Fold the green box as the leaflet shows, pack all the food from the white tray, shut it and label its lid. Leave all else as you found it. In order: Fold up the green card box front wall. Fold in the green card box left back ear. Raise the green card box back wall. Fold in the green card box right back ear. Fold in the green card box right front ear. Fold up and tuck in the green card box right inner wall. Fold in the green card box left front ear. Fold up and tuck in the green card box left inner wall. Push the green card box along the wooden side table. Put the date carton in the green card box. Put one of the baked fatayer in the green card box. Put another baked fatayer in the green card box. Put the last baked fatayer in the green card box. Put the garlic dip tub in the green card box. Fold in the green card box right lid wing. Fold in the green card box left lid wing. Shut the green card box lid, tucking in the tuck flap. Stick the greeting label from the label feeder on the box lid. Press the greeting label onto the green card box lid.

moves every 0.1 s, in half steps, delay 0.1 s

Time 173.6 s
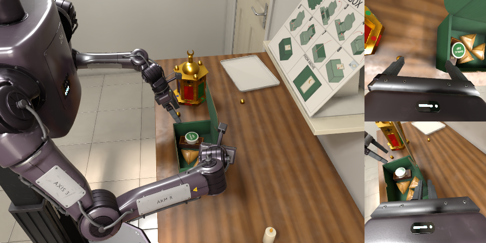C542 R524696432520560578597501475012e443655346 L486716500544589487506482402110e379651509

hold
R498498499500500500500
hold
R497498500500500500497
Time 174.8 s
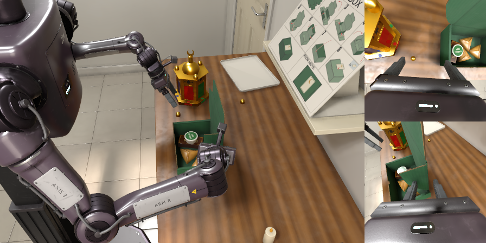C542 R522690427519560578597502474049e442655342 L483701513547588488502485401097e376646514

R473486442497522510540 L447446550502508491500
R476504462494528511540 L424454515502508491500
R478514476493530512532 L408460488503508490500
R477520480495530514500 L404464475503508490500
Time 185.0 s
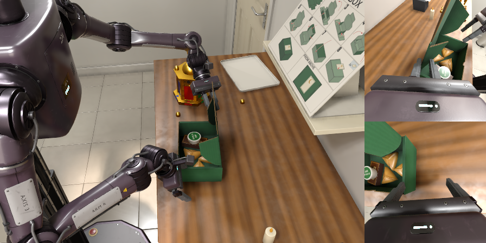C542 R493716411542588523509521403110e408661333 L523696481528559425406499465020e433635521

hold
L495500494500502500497
hold
L494498491500500503497
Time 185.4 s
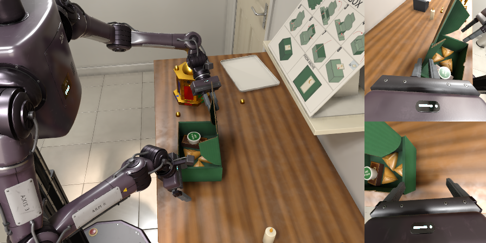C542 R493716411542588523509521403110e408661333 L523696481528559425406500465017e433635521

hold
L493500492499502502497
hold
hold
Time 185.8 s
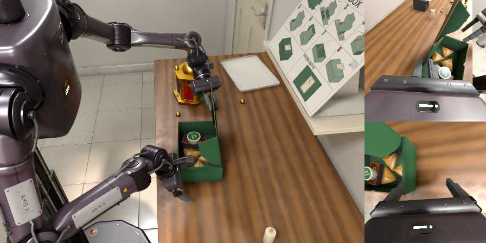C542 R493716411542588523509521403110e408661333 L523695481528560425406500465014e432635521

L496500492499500502497
hold
hold
L498498496500500500500
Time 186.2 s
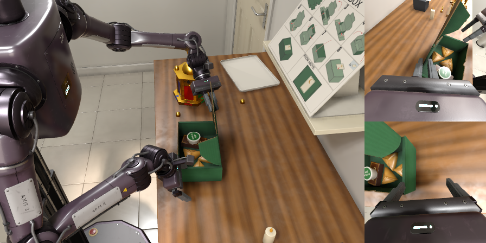C542 R493716411542588523509521403110e408661333 L523696481528559425407499464013e433635521

hold
L497498498500500500497
hold
hold
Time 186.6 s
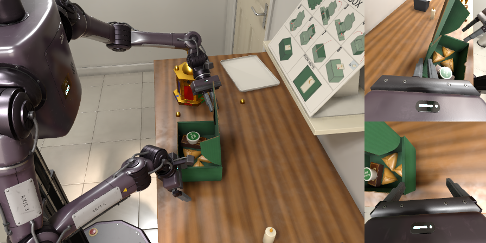C542 R493716411542588523509521403110e408661333 L523695482529560425407500464011e432635521

hold
L496498492499500502539
hold
hold
L495500494
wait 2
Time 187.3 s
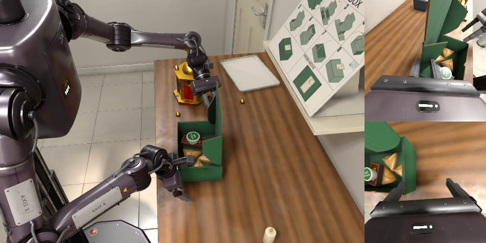C542 R493716411542588523509521403110e408661333 L523695481529559425407500464032e432635521

hold
hold
L496494502
L486472525499490502500e468488529
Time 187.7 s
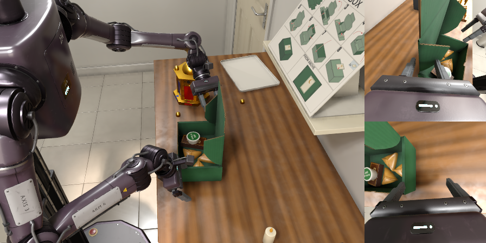C542 R493716411542588523509521403110e408661333 L523696481528559425407499464050e433635521

L477448547499478502500e434482548
R496510495 L473434552493478502500
L481430546486482505506
L493438522482482507500
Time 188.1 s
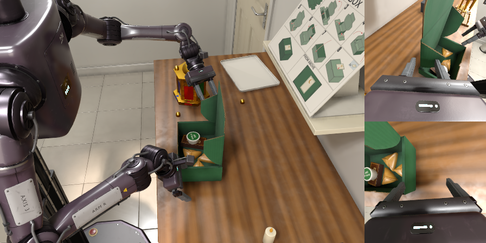C542 R493716411542588523509521403110e408660333 L519686490537558427412497453050e421632529

L504448498478478509500
L507456488476476509500
L506458485474474508500
L508460486476474509500
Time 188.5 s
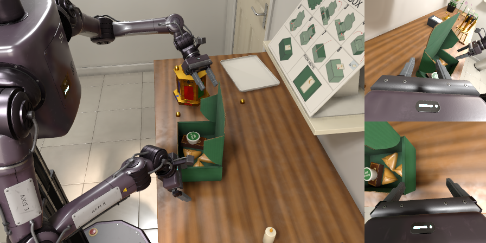C542 R493716411542588523509521403110e408660333 L519674492545549425421483441056e414632531

L508464486476476509500
L508464486477476507500
L506464485477476507500
L505466484477474507500
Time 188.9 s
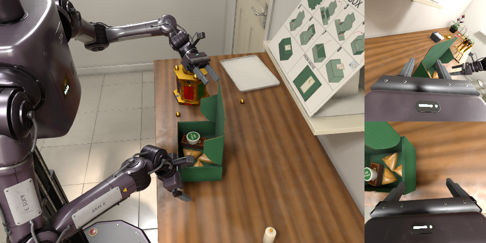C542 R493716411542588523509521403110e408660333 L521666489557539427435466432056e408638527

L504468485476474509500
L504468485476476509500
L504470485477476507500
L502472484477476507500
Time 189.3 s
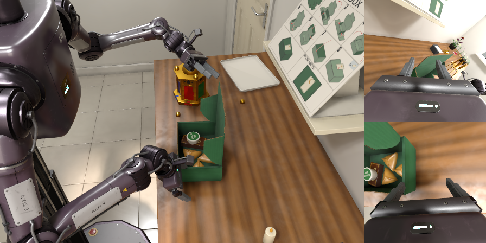C542 R493716411542588523509521403110e408660333 L522659486568530433452449429056e401645521

L500472483477474507500
L502472481476474509500
L502472481476476509500
L500474483477476507500
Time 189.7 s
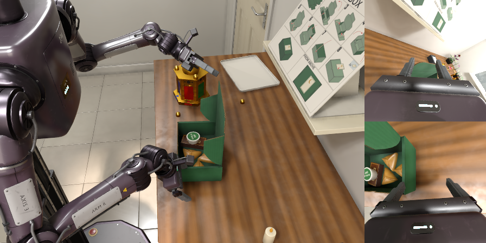C542 R493716411542588523509521403110e408660333 L523653483578524443470434432056e396651513

L500476483477476507500
L500478480477476507500
L503482480477474507500
L505484476476474509500
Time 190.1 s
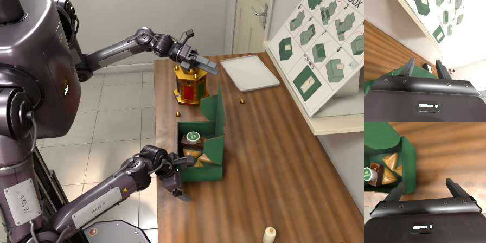C542 R493716411542588523509521403110e408660333 L523647479587519454486420441056e392657503

L507486475476476509500
L507490475476476509500
L509494474477476507500
L511496473477474507500
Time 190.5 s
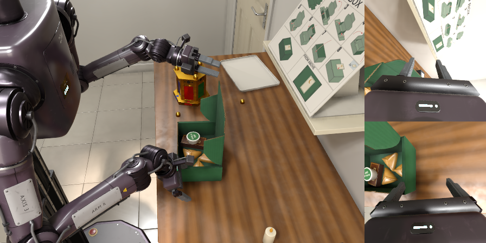C542 R493716411542588523509521403110e408660333 L525645474593519468503410456056e391661491

L510496470477474507500
L511498468477476507500
L513498470476476509500
L517498470476474509500
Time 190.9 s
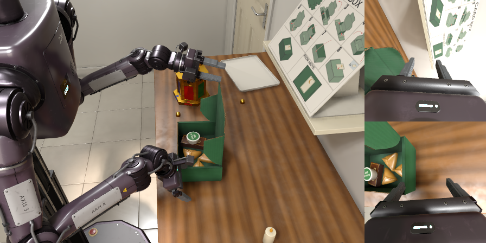C542 R493716411542588523509521403110e408660333 L528644468596520483515404475056e391664475

L521500469478476509500
L533506473481480508500
L541508479485484506500
L527504488
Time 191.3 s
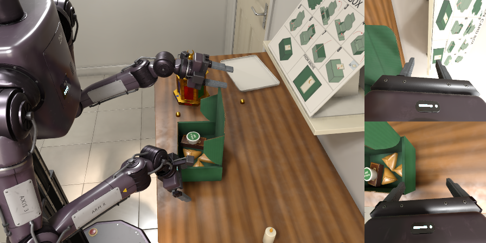C542 R493716411542588523509521403110e408660333 L533645461597525496525403495056e396664461

L507500498498496499500
hold
L496500502500500500500
L499498502
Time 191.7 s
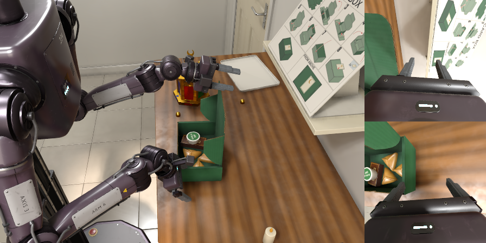C542 R493716411542588523509521403110e408660333 L537645460597526499526403499056e399664458

hold
L498504503
R497512498 L490520503500498497500
R497514498 L482534504
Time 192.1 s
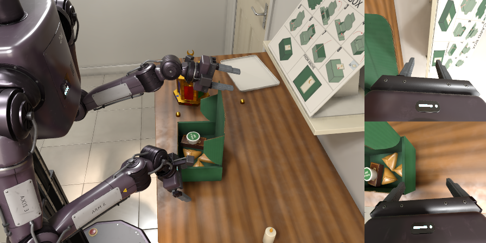C542 R493716411542588523509521403110e408660333 L537646460597526499526403499056e399664458

L462526504499500494500
L448512503500500493500
L450508503500500493500
L466512502499500492500
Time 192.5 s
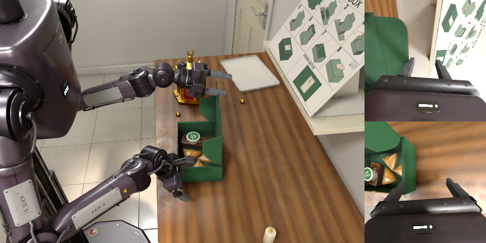C542 R493716411542588524509522403110e408660333 L529650460598522500522402500056e389663458

L499524502499500494500
L529538502
L529562502500500510500
L516584502501500521500
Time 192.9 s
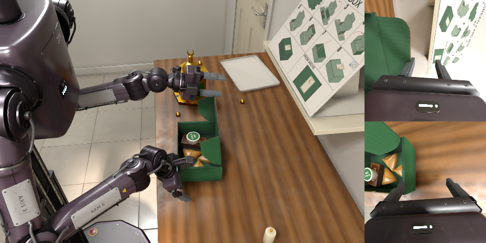C542 R493716411543587523508522403110e409660333 L528651460599515500515401500053e386662459

L503594502501500536500
L498604503501500546500
R508504503499500502500 L512502504499500494500
L523428503499500464494
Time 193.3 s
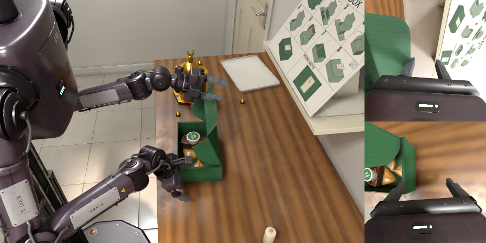C542 R493716410543587523508522403110e409660333 L527662460594533500533406500055e389663458

hold
hold
hold
R496502499
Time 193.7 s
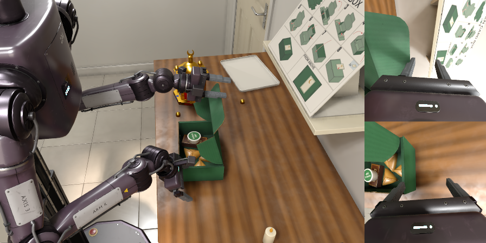C542 R495716411543587523507523403110e408661333 L531653460598518500518402500049e388663458

hold
L499500502500500503507
R497506500 L490488503
R497512500 L479472504500500503500
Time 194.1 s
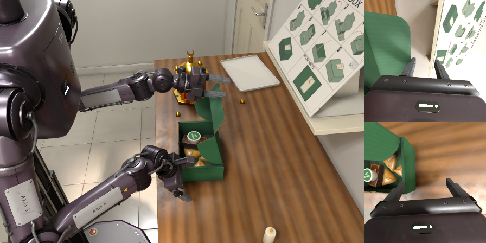C542 R494716411543587523507522403110e409661333 L531653460598519500519402500049e388663458

R497514498 L464476508500498513500
L455490513500498523540
R497512498 L461506515500500530540
L479516514499500532540e522502504
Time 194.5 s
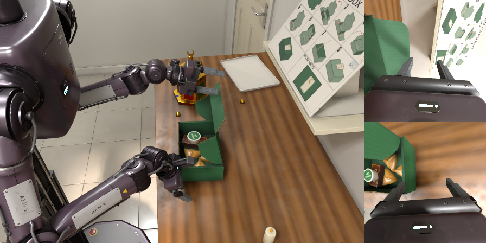C542 R494717411543587524508523403110e408660333 L523649462596528501528404500070e385662457

L493520512499498532500
L494522511500500533500
L496524509499500534500
L498528509499500534500
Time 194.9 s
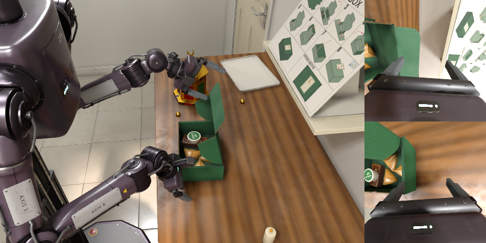C542 R494717411543587525508524403110e408660333 L520653464586551501551414500110e392663459

L507536508500500533500
L514546508500500533500
L518548506499500532500
L518544506500500530500
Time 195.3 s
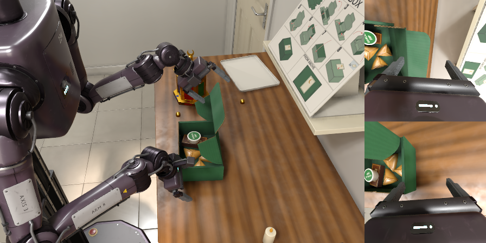C542 R494717411543587525508524403110e408660333 L522662466570571501571430500110e406664469

L512530504500500520500
L503512502
R497510498494500501500
L497498500500500500500
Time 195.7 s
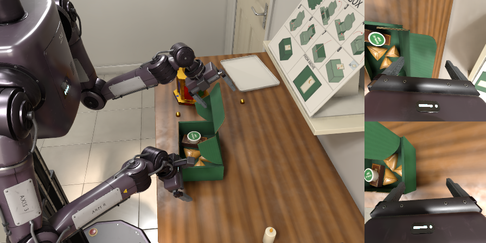C542 R494717411543587525508524403110e408660333 L525669467559581500581441500110e414663472

hold
hold
hold
hold
L498500503
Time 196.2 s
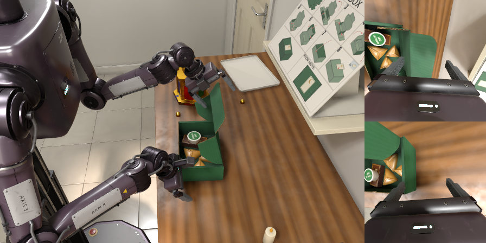C542 R494717411543587525508524403110e408660333 L525668467558581500581442500110e414663472

hold
L498498503
hold
hold
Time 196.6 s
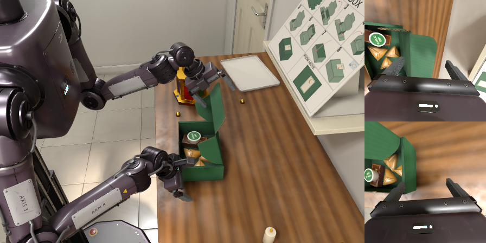C542 R494717411543587525508524403110e408660333 L525668467559581500581441500110e414663471

L498502499500500500465
L497504498500500500460
L494506498500500500460
L490506500501500498460
L489506502500500497460
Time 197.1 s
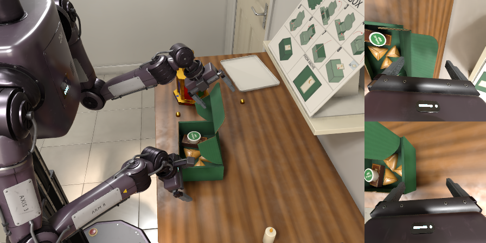C542 R494717411543587525508524403110e408660333 L525669467558581500581442500105e413663471

L490506503499500494460
L493504500500500493460
L494504498500500490460
L497502500500500493460e478502489
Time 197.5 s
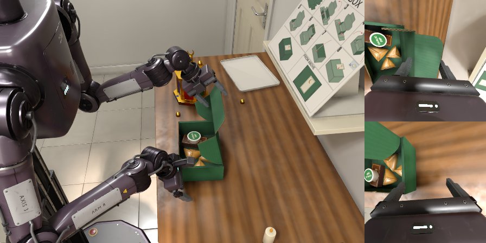C542 R494717411543587525508524403110e408660333 L523671467561579500579439500070e408664469

L497502500500500497460e487502510
L499514502499500502471e491502516
L503528502500500503490e490502510
R497512500 L510542503501500496490e472502497
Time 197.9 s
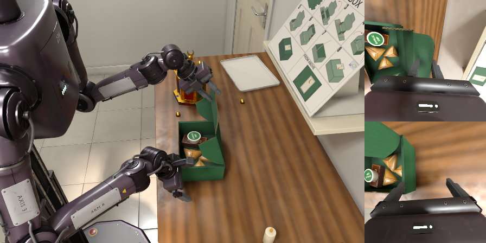C542 R494717411544587524507524403110e409660334 L521666466566575500575434501024e406664471

L513546502501500486500e453502482
L516550502500500477500e443502472
L518554503501500473500e441498468
L525542504501500468500e451496475
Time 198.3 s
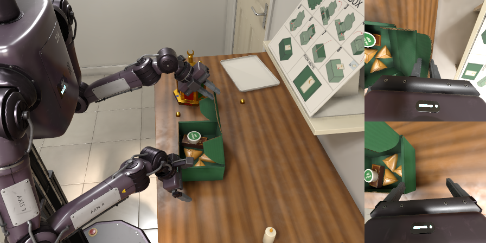C542 R494717411544586524507524403110e409660333 L522667466575566500566425500015e398664468

L522508501501500463500e461494488
L517506500501500463497
L517504500501500463500
L516504502499500464500
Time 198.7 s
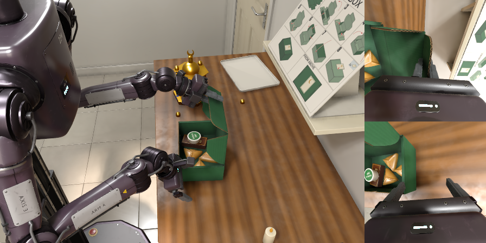C542 R494717411543587525508524403110e408660333 L527673467589545501545410500013e389663465

L509504502500500477500
L502502501500500493500
hold
R499500502500500500500 L499500502
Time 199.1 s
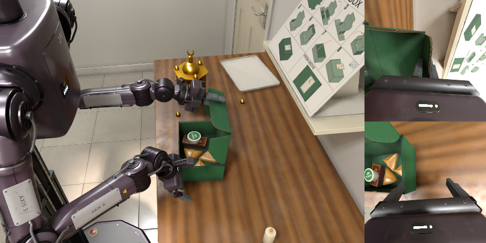C542 R494717411543587525507524403110e408660333 L529673467596529501529404500013e386663465

hold
hold
hold
R498500499
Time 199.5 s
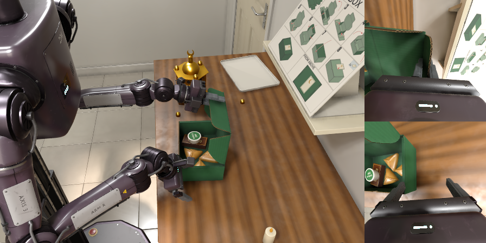C542 R494717411543587525507525403110e407660334 L529673467596529501529404500013e386663465

L500500500500500500540
L500500500500500500540
L500500500498500499540
L499500502498500499540
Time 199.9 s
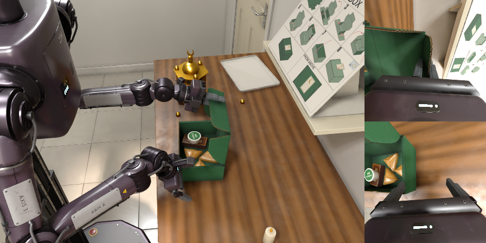C542 R494717411543587525507524403110e408660333 L529673467596530501530404500013e386663465

L499500502500500500540
L499500502501500498531
L500500500
L500500500500500500500
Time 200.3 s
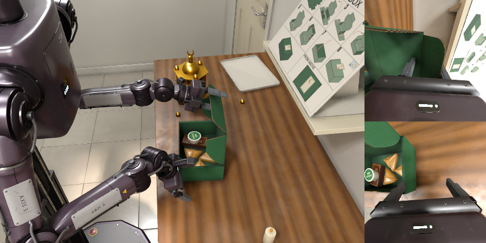C542 R494717411543587525507524403110e408660333 L529673467596529501529404500053e386663465

R499502502 L491494498
R499508502 L472478497500500497500
R498510499 L452462494500500493500
R497510498 L439458491500500493500
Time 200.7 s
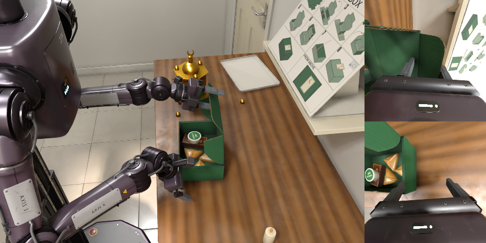C542 R495717412543586526508525403110e408660333 L525670466596528501528404500057e383662465

L434462490499500494500
L434464490
L443472492500500497500
L471486495
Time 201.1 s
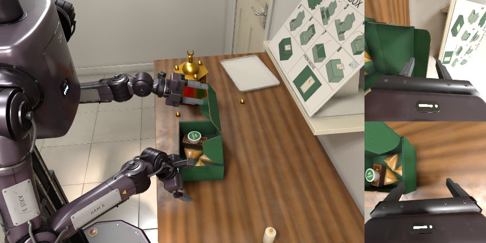C542 R494717411544586526507526404110e407660333 L511662464597525501525403501057e369657463

L493496500
hold
hold
L502464501501502496500
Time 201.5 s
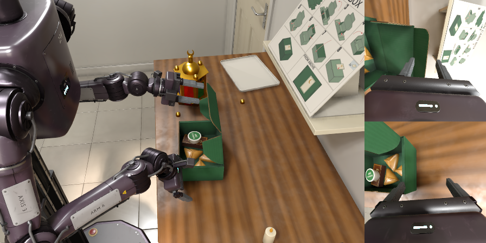C542 R494717411543586527508526404110e407660334 L509661464597524501524403500057e365655463

L507432500502502491500
L527438498501500488500
L548460496500500487500
L554490498500500487500
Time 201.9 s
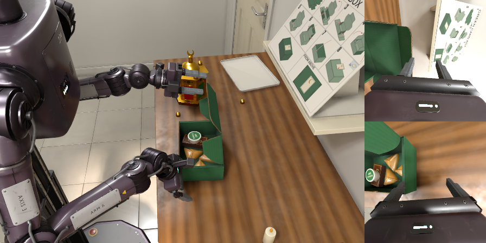C542 R494717411544586526507526404110e407660334 L513650463598517500517402500057e369657463

L548514499500500487500
L533524500500500487500
L519524502500500487500
L512528501501500496500
